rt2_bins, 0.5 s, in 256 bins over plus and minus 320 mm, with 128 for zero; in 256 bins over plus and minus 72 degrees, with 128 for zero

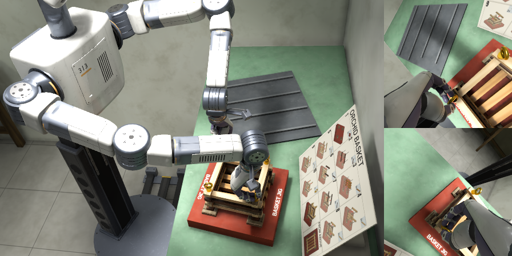R 669 -26 178, 41 23 -88, -83 -31 -47, 5, tips 16 37 123, 23 57 124, 6 58 124, -10 41 59, -22 41 54. L 485 107 177, -3 -47 -88, 8 -88 47, 8, tips 15 -35 124, 24 -60 125, 6 -55 123, -9 -40 59, -21 -40 54. Base. Camera 968 -679 1198, -43 57 -70, 86 49 -12

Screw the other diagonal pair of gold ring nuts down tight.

0 126 130 128 128 128 29 243 128 126 129 128 129 129 128 129 129 128 128 128 128 128 128 130 130 128 128 128 29 255 127 130 129 128 127 129 128 126 129 128 127 127 128 128 128 128 128 128
